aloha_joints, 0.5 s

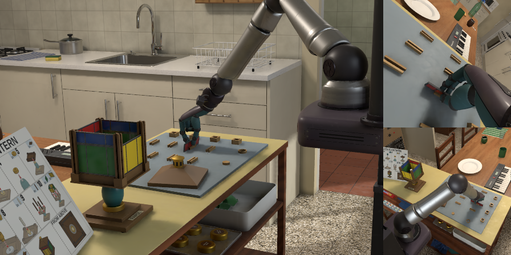R joints 38 60 22 89 -4 0 -28, 624 -172 895, 0 0 -100, 100 0 0, 2, tips 15 37 125, 24 54 126, 6 54 126, -10 40 66, -21 39 59. Torso joints 795. Base. Camera -282 1546 1460, 45 -86 -26, -89 -46 -3
[0.662, 1.052, 0.378, 1.560, -0.067, -0.007, -0.493, 0.02, 0.015, 0.037, 0.125, 0.024, 0.054, 0.126, 0.006, 0.054, 0.126, -0.010, 0.040, 0.066, -0.021, 0.039, 0.059, 0.795, 0.000, 0.000, 0.000]

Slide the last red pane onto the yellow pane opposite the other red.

[0.662, 1.052, 0.378, 1.560, -0.067, -0.007, -0.494, 0.00, 0.017, 0.056, 0.117, 0.021, 0.043, 0.122, 0.005, 0.046, 0.121, -0.010, 0.040, 0.061, -0.020, 0.040, 0.055, 0.795, 0.000, 0.000, 0.000]
